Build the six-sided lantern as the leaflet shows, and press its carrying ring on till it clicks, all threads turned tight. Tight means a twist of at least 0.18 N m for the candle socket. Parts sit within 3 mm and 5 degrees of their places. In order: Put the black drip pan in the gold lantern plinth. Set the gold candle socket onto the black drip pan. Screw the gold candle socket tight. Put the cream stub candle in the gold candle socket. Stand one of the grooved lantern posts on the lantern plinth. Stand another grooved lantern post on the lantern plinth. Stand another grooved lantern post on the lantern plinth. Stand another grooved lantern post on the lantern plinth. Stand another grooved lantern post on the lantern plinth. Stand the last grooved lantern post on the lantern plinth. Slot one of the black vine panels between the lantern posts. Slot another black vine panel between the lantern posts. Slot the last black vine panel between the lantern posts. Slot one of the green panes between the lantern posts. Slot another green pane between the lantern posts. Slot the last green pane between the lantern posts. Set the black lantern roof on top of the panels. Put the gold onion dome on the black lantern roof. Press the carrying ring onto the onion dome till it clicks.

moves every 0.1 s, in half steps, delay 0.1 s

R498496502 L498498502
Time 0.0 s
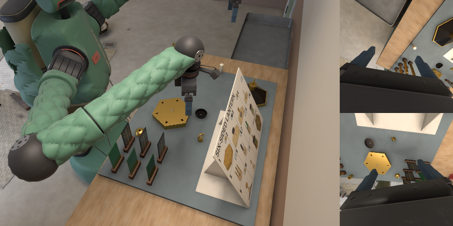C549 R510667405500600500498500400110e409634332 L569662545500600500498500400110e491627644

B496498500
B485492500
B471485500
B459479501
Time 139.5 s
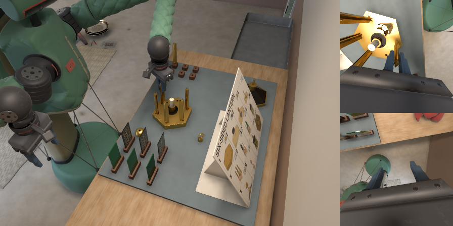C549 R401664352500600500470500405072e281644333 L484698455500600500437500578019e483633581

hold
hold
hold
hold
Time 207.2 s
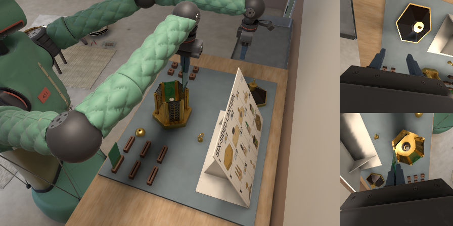C549 R508657436500600499407500536002e439613331 L577680491500600500464500407058e462632547

hold
hold
R498516502
R498534502
R498538500
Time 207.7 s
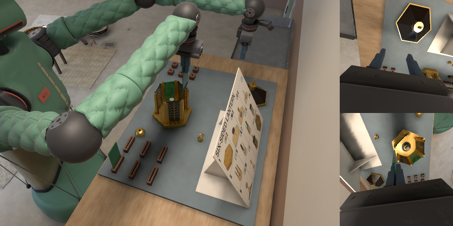C549 R509660436500600499407500536002e440615331 L577680491500600500464500407058e462632547

R498528500
R496520502
R496512502
R498508502
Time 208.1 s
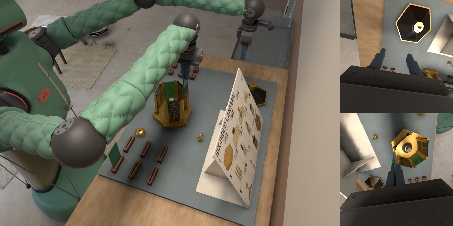C549 R509666436500600499407500536002e440617330 L577680491500600500464500407058e462632547

R498508500
hold
hold
hold
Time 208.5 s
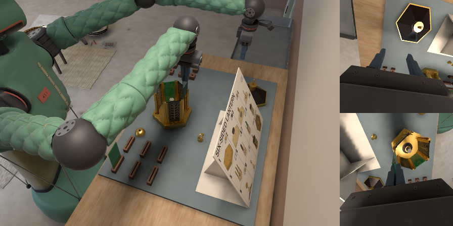C549 R509668436500600499407500536002e441618330 L577680491500600500464500407058e462632547

hold
hold
R498496502
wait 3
R496516502e512512509
R496540502e514522505
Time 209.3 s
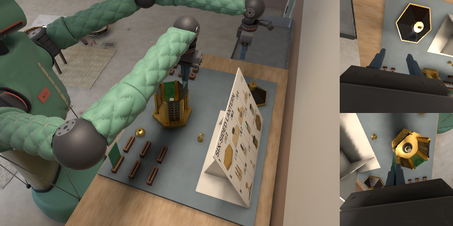C549 R509668437500600500407500536002e441618330 L577680491500600500464500407058e462632547

R498556500e518532503
R498562500
R498566500
R498564500
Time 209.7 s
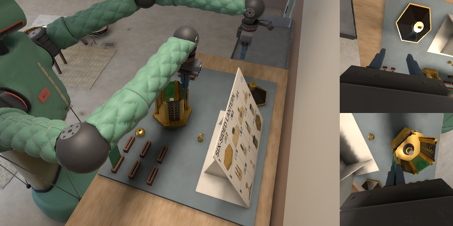C549 R509681437500600499407500536002e443624329 L577680491500600500464500407058e462632547

R498564500
R498556500e518532507
R496540500
R496524502
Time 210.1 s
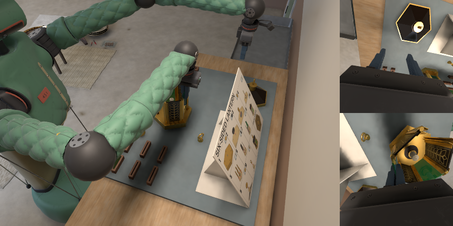C549 R509695436500600499407500536002e444629328 L577680491500600500464500407058e462632547

R498510502
R498500502
R498496500
hold
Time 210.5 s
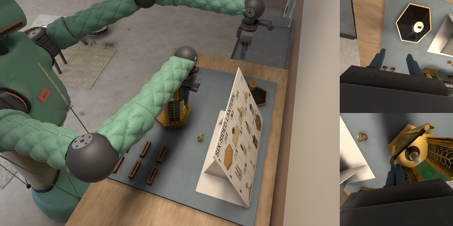C549 R508697437500600499407500536002e445630328 L577680491500600500464500407058e462631547

R498496500500500500520
hold
hold
hold
hold
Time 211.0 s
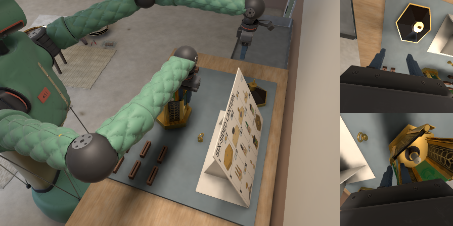C549 R508697437500600499407500536022e445630328 L577680491500600500464500407058e462632547

hold
R498478502
R498452500
R494424498
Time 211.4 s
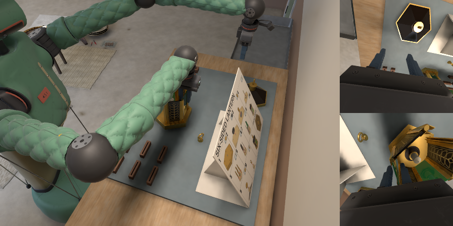C549 R509694437500600499407500536022e444628328 L577680491500600500464500407058e462632547

R490408496e492470508
R473408481e480468493
R454424462
R435454445
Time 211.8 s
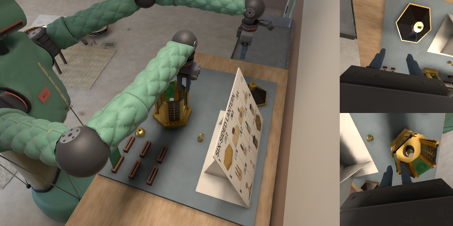C549 R505677433500600499407500536022e438620323 L577680491500600500464500407058e462632547

R425482436
R421498432
R419502432500498502503e449516431
R421502436e447516435
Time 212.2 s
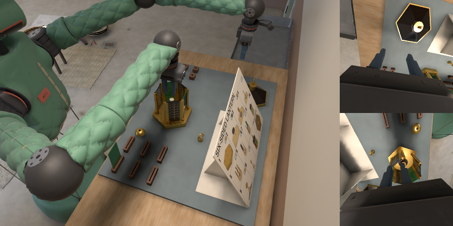C549 R489673419500600500407500536022e425622307 L577680490500600500464500407058e462632547

R421502438500500500500e445520437
R419504436
R419502434
R419504434
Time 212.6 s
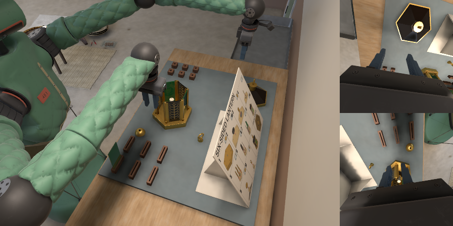C549 R472675405501600500407501536025e410626292 L577680490500600500464500407058e462632547

R419504436e435532443
R421504436e429530444
R423504436
R423510438
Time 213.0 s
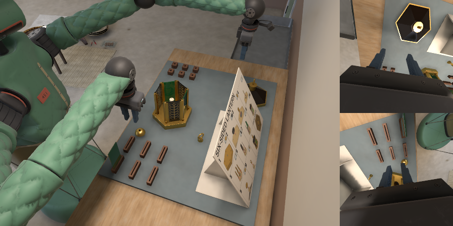C549 R455676390501600500407501536025e393633278 L577680490500600500464500407058e462632547

R427520440
R442542453
R459562470e463546474
R479558487e485530487
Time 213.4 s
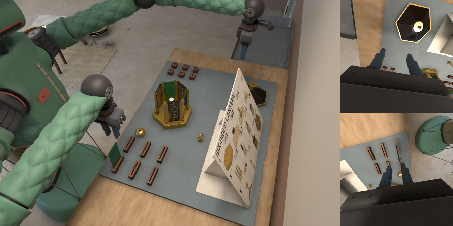C549 R441683378501600500407500536025e379644269 L577680490500600500464500407058e462632547

R492544496e498520496
R498524502
hold
hold
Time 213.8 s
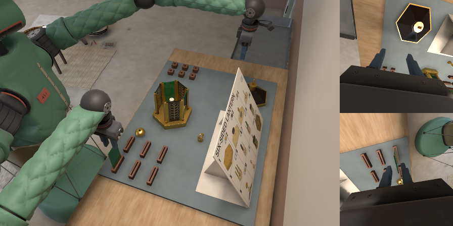C549 R440692377500600500407500536025e378647268 L577680491500600500464500407058e462632547

hold
R498512502500500500495
R498528504500500500493
R498538502
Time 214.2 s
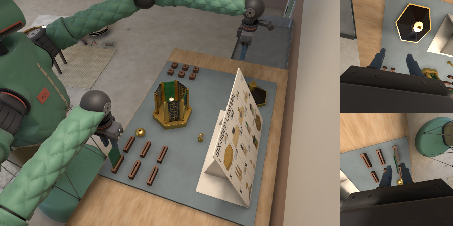C549 R440694377500600500407500536025e378648268 L577680490500600500464500407058e462632547

R498540502
R498534502
R498528504
R498514502
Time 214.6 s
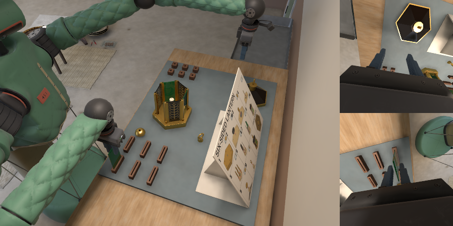C549 R440703377500600500407500536018e378651267 L577680490500600500464500407058e462632547

R498502502
hold
R498496502500500500482
hold
hold
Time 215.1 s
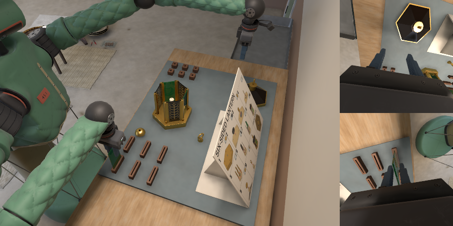C549 R440704377500600500407500536018e378652267 L577680490500600500464500407058e462632547

hold
hold
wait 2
R498498504
hold
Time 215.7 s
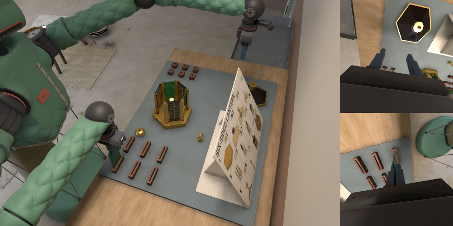C549 R440704377500600500407500536002e378651267 L577680490500600500464500407058e462632547

R498498504
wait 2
R498474504e506486504
R498448504e504478504
R498418504e504470506
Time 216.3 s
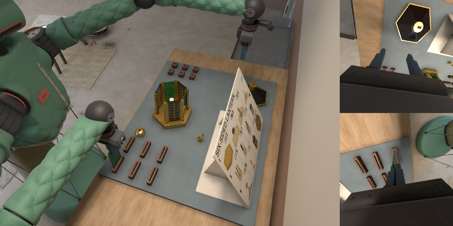C549 R440701377500600500407500536002e378649268 L577680490500600500464500407058e462632547

R500398506500498500500
R509392516500492500500
R521396529500486500500
R534414546500476500500e560442541
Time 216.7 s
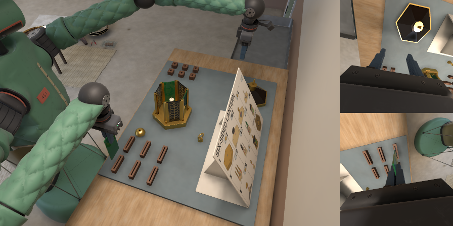C549 R441680379500600500405500532002e382640271 L577680491500600500464500407058e462632547

R545428562500468500500e575438554
R551440571498464500500e585446560
R552450573498462500500e583456558
R552454573500460500500e581460562
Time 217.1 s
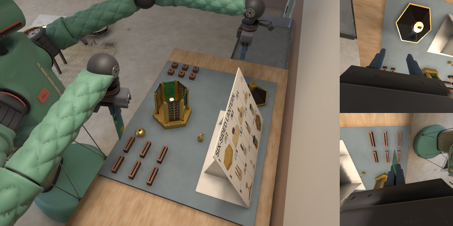C549 R452666392500600499400500508002e398627283 L577680491500600500464500407058e462632547

R552454573502460498500
R552456573500462498500
R553456571500462500500
R552456573500462500500e570476572
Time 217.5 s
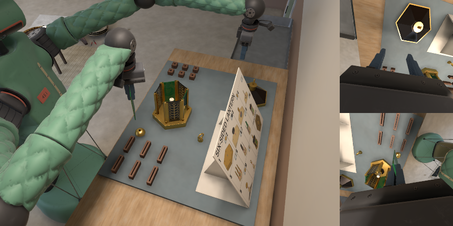C549 R463656408500600499402500479002e413620297 L577680490500600500464500407058e462632547

R552454575500462498500e568478574
R550458573500462498500e566484573
R551466571500462500500e566492573
R547498564500466500500e563506565
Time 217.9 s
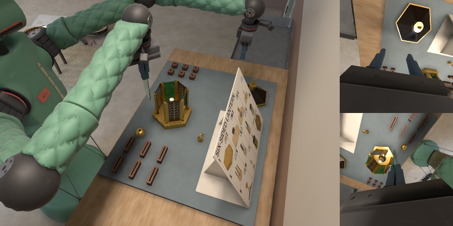C549 R475648423500600500413500451002e426614312 L577680491500600500464500407058e462632547

R539532554500472498500
R522548533500482498500
R505542510
R498526502
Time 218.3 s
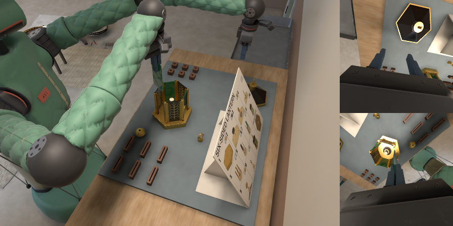C549 R483655433500600499422500437002e433618318 L577680491500600500464500407058e462632547

hold
hold
R498496500500500500500
R498500500
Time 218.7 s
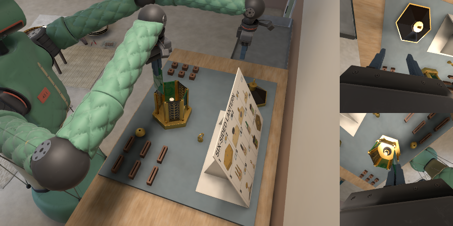C549 R482657433501600499422500437002e433619318 L577680491500600500464500407058e462632547

R498516500
R498534500
R498538500e510522499
R498530500
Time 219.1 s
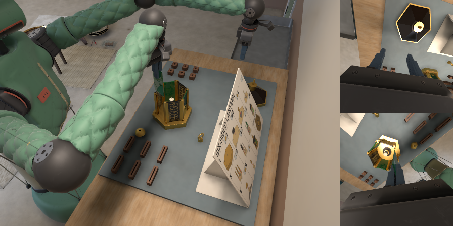C549 R483662432500600499422500437002e434621317 L577680491500600500464500407058e462632547

R496518500
R496512502
R498510502
R500508502
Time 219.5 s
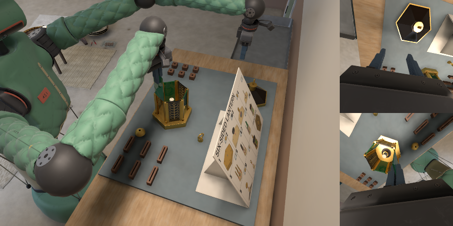C549 R482666432500600500422500437002e434623317 L577680490500600500464500407058e462632547

R498504502
hold
hold
hold
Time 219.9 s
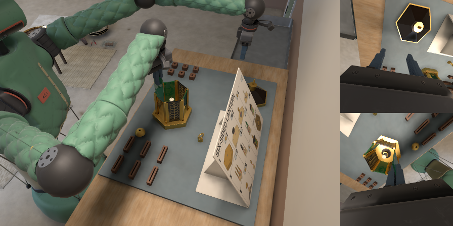C549 R483668432500600500422500437002e434624316 L577680490500600500464500407058e462632547

R498518502
R498540500
R498558500e514532499
R498562500e516534499
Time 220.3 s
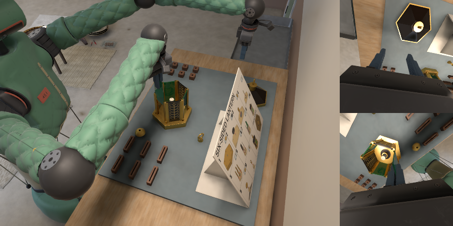C549 R482674432500600499422500437002e435626316 L577680491500600500464500407058e462632547

R498564502e518540499
R498566502e518540501
R498562502e516538501
R498556500e514534501
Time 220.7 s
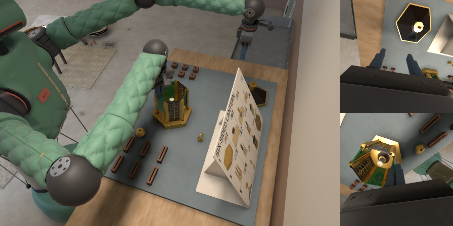C549 R483691432500600499422500437002e437633315 L577680491500600500464500407058e462632547

R498542500e512526503
R498526500
R498508502
hold
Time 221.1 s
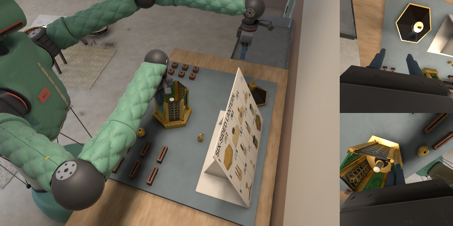C549 R483697432500600500422500437002e438636314 L577680490500600500464500407058e462632547

hold
hold
R498500502500500500520
hold
hold
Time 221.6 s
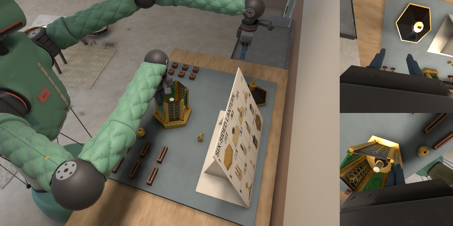C549 R483697432500600500422500437003e438636314 L577680490500600500464500407058e462632547

hold
hold
hold
hold
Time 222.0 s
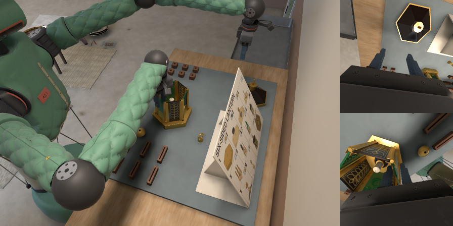C549 R483698432500600500422500437022e438636314 L577680491500600500464500407058e462632547

hold
R498474502 L505504488
R498450500 L513514471
R498424498 L523524449
R492406492e490468503 L529530437
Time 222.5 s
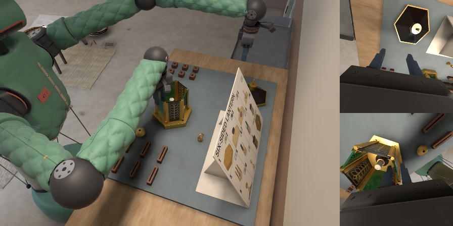C549 R483691432500600500422500437022e437633314 L580683486500600500464500407058e465635539

R481402475e477466489 L530536429
R470416454500500500503e464480468 L527532435
R459436434e452496450 L521524449
R452458419e445510437 L512516467
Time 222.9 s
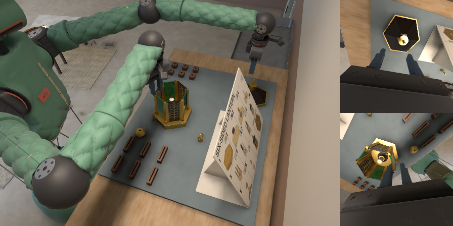C549 R478672425501600500422500437022e427626307 L587690471499600500464500407058e469643519

R448470413500500502500e439518431 L503508486
R448476415e437524433
R448478415e433526435
R446480415500500500503e429528436
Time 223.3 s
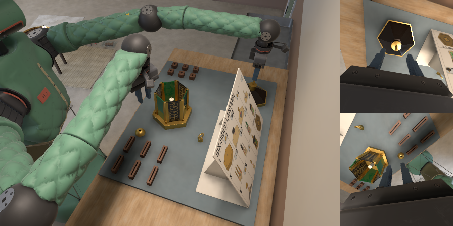C549 R468666405500600500422500437025e412630291 L588692468500600500464500407058e470644516

R446478413e427530438
R448478411e429536444
R448484413e429540448
R450492415e424540450
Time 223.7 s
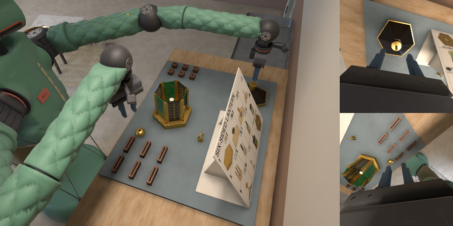C549 R457662385501600501422501437028e393637277 L588692468500600500464500407058e470644516

R457520430
R466550450498500502503
R481556473
R494544494
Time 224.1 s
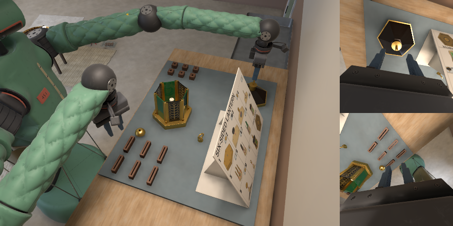C549 R448669371500600500422500437028e381646269 L588692468500600500464500407058e470645516

R498524502 L494498504
hold
hold
hold
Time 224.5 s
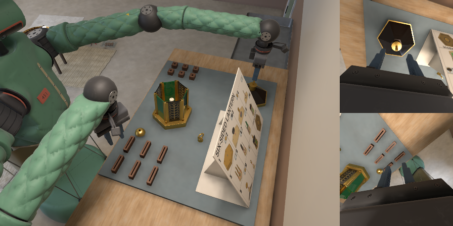C549 R448674371500600500422500437031e381647269 L588692468500600500464500407058e470644516

hold
hold
L496514504
L496532502
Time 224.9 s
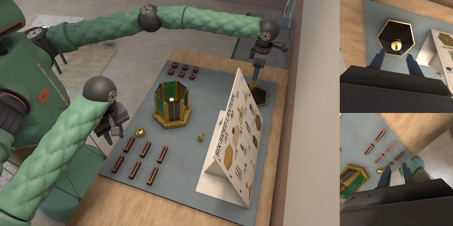C549 R448674371500600500422500437031e381647269 L588692468500600500464500407058e470645516

L498544502
L498548502
L496546504e505538474
L494542504e505534476
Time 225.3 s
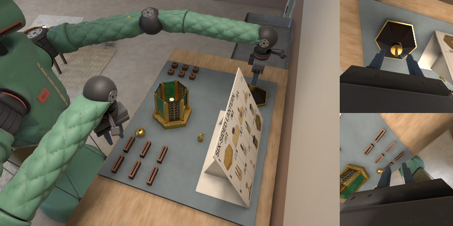C549 R449674371500600500422500437031e381647269 L589703468500600500464500407058e471649518

L496536504e503536472
L496532502
L496518502
hold
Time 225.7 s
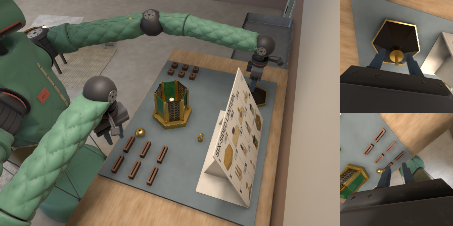C549 R448674371500600500422500437031e381647269 L589711468500600500464500407058e471652519

hold
L494494504498500500460
L496496504498500500460
L496498504500500500460
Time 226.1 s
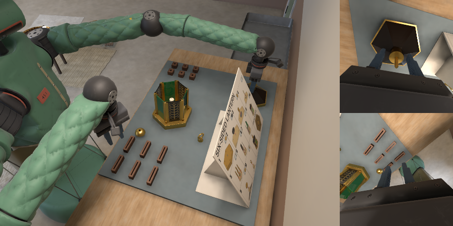C549 R448674371500600500422500437031e381647269 L589711468500600499464499407056e471652520

L496498500500500500460
R498498502 L496496502500500498490
L496496502500500498490
L496498504500500500490
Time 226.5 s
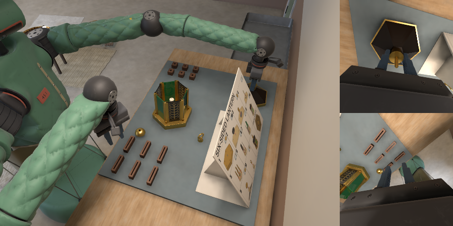C549 R448674371500600500422500437031e381647269 L589711468500600499464500407035e471652520

hold
hold
hold
hold
L494474502
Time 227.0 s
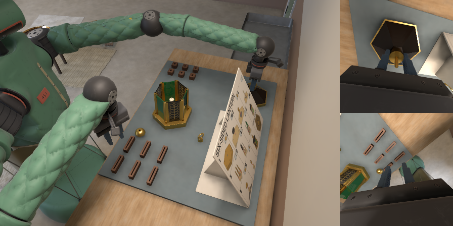C549 R448674371500600500422500437031e381647269 L589711468500600499464500407035e471652520

L494450504
L490416507
L479400513
L458414530e488456533
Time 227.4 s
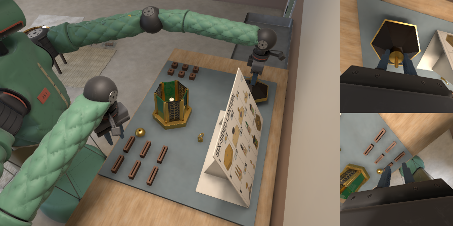C549 R449674371500600500422500437031e381647269 L587696469500600500464500407035e470645522

L436444545e482454581
L423462560e477466605
L417470562500502500500e471474605
L411474564e465474604
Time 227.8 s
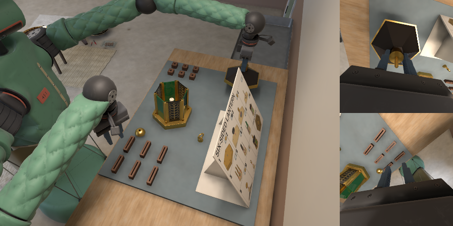C549 R448674371500600500422500437031e381647269 L572687480501600500464500407035e463633548

L409474561e463480598
L411472560498502502500e462482588
L409470559e458484586
L407470553e456486580
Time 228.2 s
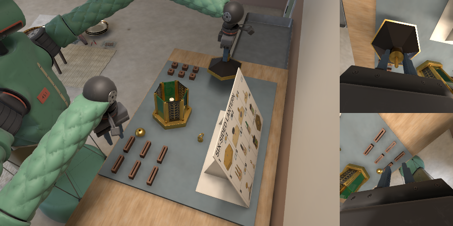C549 R448674371500600500422500437031e380647269 L553682493501600500462500407035e451627571

L404470543e456488570
L399466525500502500500e457486560
L398464505e464486546
L401462481e475482527
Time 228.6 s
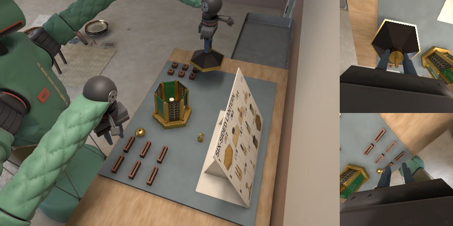C549 R448674371500600500422500437031e380648269 L532676498501600500462500408035e440622587

L408462459500502502500e486480505
L419466438e499478484
L432468422500502500500e510476466
L440470411e518476453
